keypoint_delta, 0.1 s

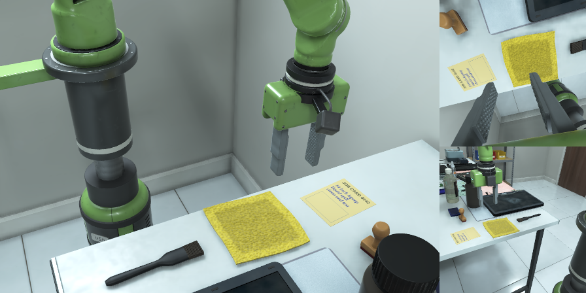R 115 449 556, -4 100 -2, -90 -4 -42, 50. Camera 572, 0 60 80, 100 -1 0

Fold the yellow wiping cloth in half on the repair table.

R498552510489501495504499502
